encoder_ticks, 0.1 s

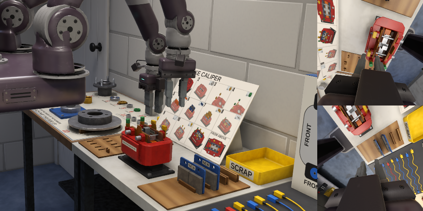R joints 0 20 23 112 0 26 -70, 395 -190 255, -1 0 -100, 94 -35 -1, 28. L joints -23 50 8 94 0 28 -62, 458 19 173, -1 0 -100, -100 -8 1, 28. Torso joints 850. Base. Camera -314 -1185 557, 53 81 -25, 84 -54 4
2048,2272,2313,3319,2048,2338,1256,28,1785,2621,2142,3115,2047,2365,1341,28,850,0,0,2048

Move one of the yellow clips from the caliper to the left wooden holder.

2049,2271,2314,3320,2049,2338,1256,28,1790,2639,2147,3103,2044,2353,1294,28,850,0,0,2048
